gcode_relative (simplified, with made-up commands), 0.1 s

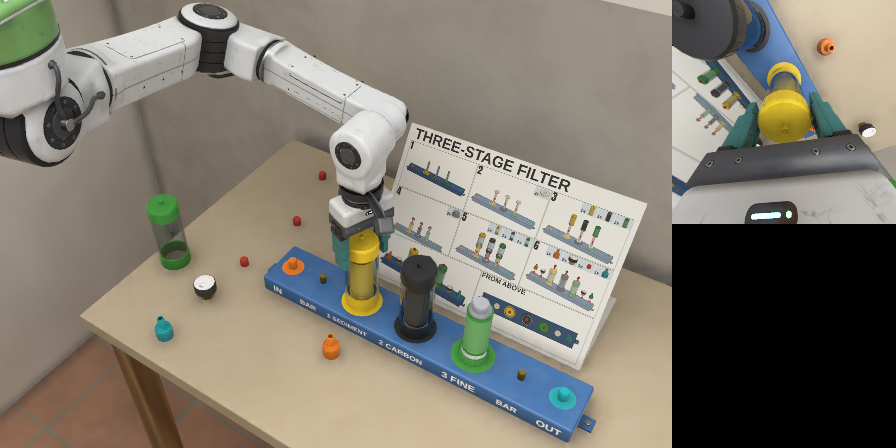R 622 -317 158, 0 0 -100, -86 51 0, 68. Base. Camera -144 -689 1002, 65 35 -68, 45 -89 -3

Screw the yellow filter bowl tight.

G91 G1 X0.0 Y0.0 Z0.0 A0.0 B0.0 C0.5 S55.3
